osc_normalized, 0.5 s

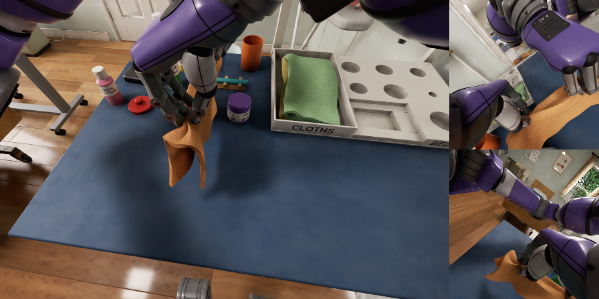R 366 82 172, 0 0 -100, 0 100 0, 1, tips 15 38 124, 21 56 126, 4 54 125, -12 49 122. L 499 81 174, 0 -1 -100, 0 100 -1, 3, tips 16 -38 123, 21 -56 125, 4 -56 125, -13 -51 122. Base. Head 8 56. Camera 198 10 354, 55 8 -83, 14 -99 0

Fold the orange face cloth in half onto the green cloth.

[0.000, 0.000, 0.000, 0.000, 0.000, 0.000, 1.00, 0.000, 0.000, 0.000, 0.000, 0.000, 0.000, 0.000, 0.000, 0.000, 0.000, 0.000, 0.000, 0.000, 0.000, 0.000, 0.000, 0.000, 0.000, 1.00, 0.000, 0.000, 0.000, 0.000, 0.000, 0.000, 0.000, 0.000, 0.000, 0.000, 0.000, 0.000, 0.233, -0.516, -0.004, 0.000, 0.000]
